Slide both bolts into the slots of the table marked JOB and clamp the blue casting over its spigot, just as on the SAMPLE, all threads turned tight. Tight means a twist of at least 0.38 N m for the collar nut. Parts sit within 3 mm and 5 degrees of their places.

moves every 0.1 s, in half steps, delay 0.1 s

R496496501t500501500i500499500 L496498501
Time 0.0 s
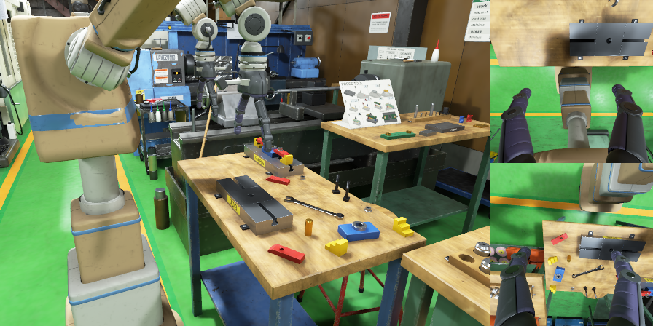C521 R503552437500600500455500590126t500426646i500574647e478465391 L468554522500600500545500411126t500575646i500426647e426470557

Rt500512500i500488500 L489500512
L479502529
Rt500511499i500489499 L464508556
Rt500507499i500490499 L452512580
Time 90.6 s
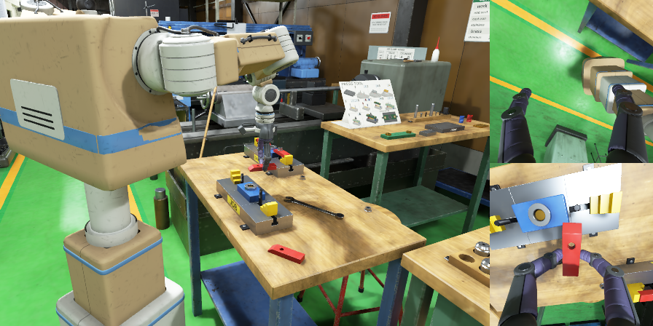C521 R514599514500600500470500595022t500480645i500518646e516507464 L380569565500600500581500442126t500575646i500426647e331486548

R464494498500390500500
R466494497500392500500
R466494497500392500500
R462494498501390502500e477492513
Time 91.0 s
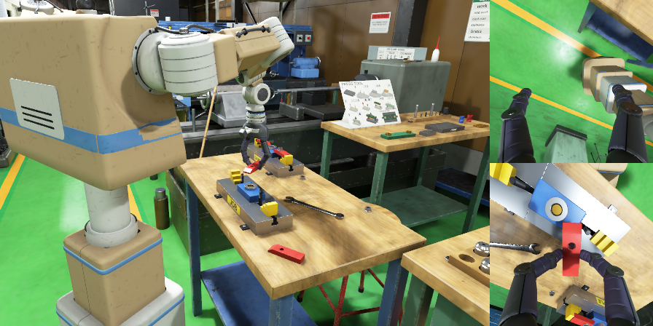C521 R507598515500600500412500548022t500480645i500518646e513502465 L380569565500600500581500442126t500575646i500426647e331486548

R460496499500394500500e477494513
R460498499500400500500e477500513
R466502497500420500500e479508512
R473504499500444500500e484504509
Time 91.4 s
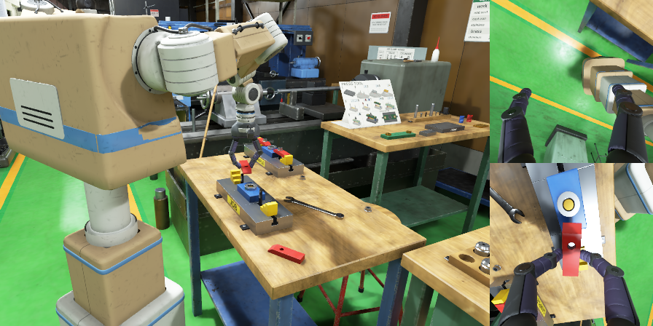C521 R499599515500600500403500477022t500480645i500518646e509500467 L380569565500600500581500442126t500575646i500426647e331486548

R487504498500472500500
R495502495500490500500
hold
R501496496
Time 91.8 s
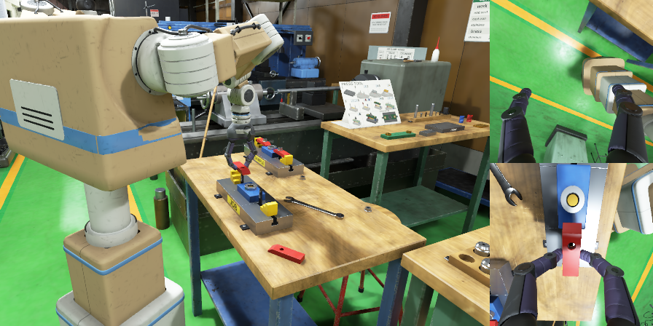C521 R496600516500600500409500459022t500480645i500518646e507501469 L380569565500600500581500442126t500575646i500426647e331486548

hold
hold
hold
R503494497
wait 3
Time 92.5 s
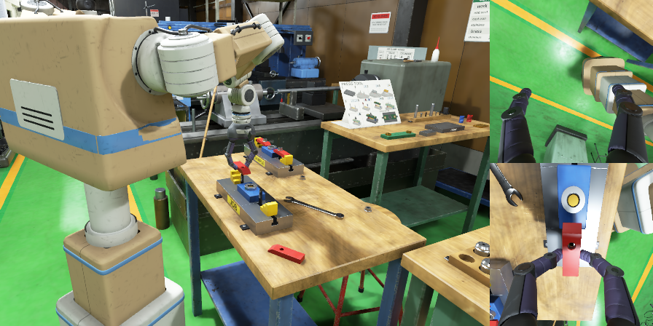C521 R496600516500600500408500460022t500480645i500518646e507500468 L380569565500600500581500442126t500575646i500426647e331486548

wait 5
R497502497
R496508499501500502500
R498508499e497520505
R499506496e499522502
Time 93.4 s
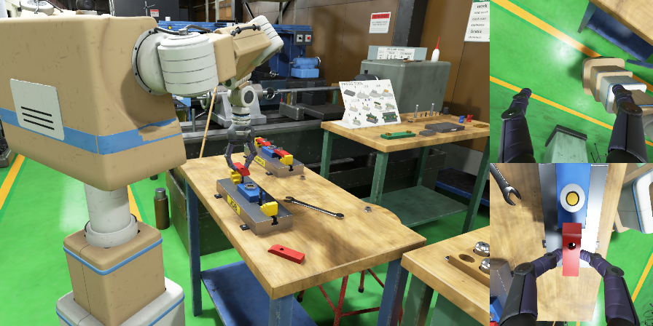C521 R496601516499600500409499460022t500480645i500518646e507501469 L380569565500600500581500442126t500575646i500426647e331486548

R501504496
R500506494
R501502498500500500500
R499510496
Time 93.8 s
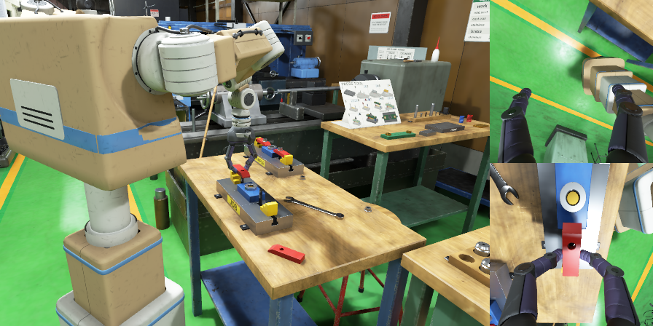C521 R496603516499600500408499460022t500480645i500518646e508504469 L380569565500600500581500442126t500575646i500426647e331486548

R499512496
R501510496
R501510496
R501510496
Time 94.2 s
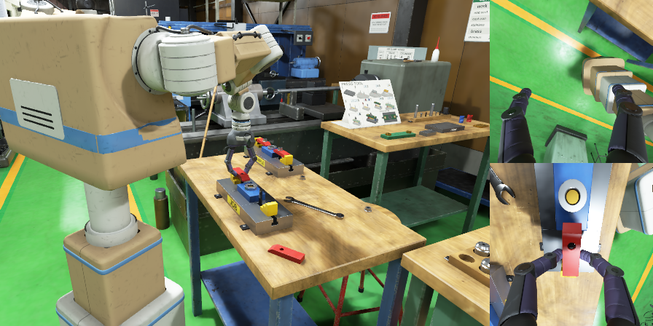C521 R496606516499600500408499460022t500480645i500518646e507506469 L380569565500600500581500442126t500575646i500426647e331486548

R501508496
R501504498
R501502498
R499500496
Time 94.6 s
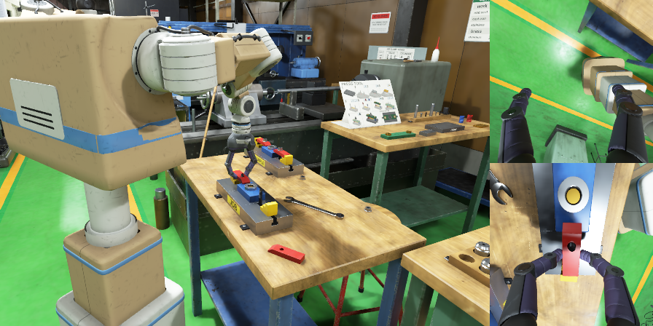C521 R496608516499600500408499460022t500480645i500518646e506508470 L380569565500600500581500442126t500575646i500426647e331486548

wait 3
R501498496t500511496i500482493
R501500496t500499500i500499500
R501498496t500498500i500502500
R501494496t500496500i500504500
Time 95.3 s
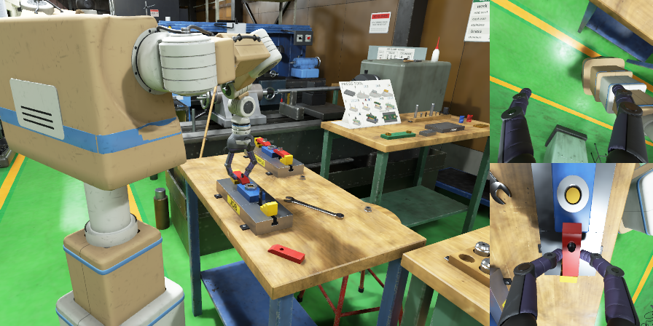C521 R496609516499600500409499460023t500479646i500519646e506509470 L380569565500600500581500442126t500575646i500426647e331486548

R502474493t500490500i500511500
R505454482501496498500t500490500i500511500
R520452446501492498500t500494500i500508500
R534466407500486500500i500503500
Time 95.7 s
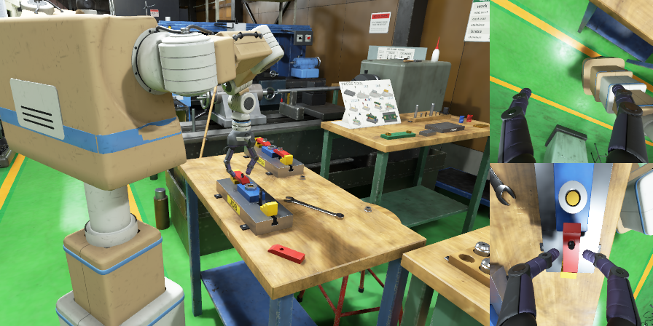C521 R496604515500600500409500459041t500470646i500528647e508505468 L380569565500600500581500442126t500575646i500426647e331486548

R544482384501482502500
R547492372500480500500e582472423
R547498372498478501500
R547500372498476501500e570500411
